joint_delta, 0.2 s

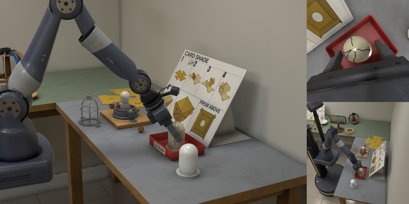R joints 14 35 99 0 12 0, 575 -127 62, 54 -13 -83, -24 -97 0, 85. Torso joints 395. Camera -25 -1437 632, 35 89 -30, 93 -37 0

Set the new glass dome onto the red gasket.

R504449526498525503500
